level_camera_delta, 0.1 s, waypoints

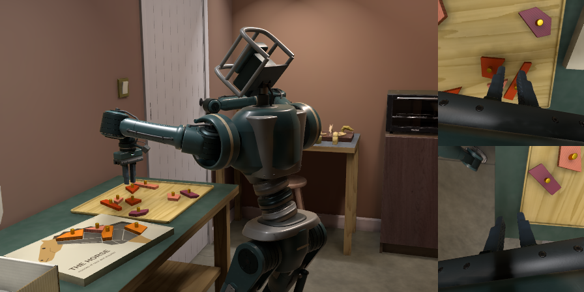R -32 439 2009, 1 100 0, -100 1 3, 22. L -359 500 1841, 0 100 0, -62 0 -79, 22. Base. Camera 616, 0 20 98, 100 2 0

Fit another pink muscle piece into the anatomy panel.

R460532493500501501500 L474509530500499501500 B500500500
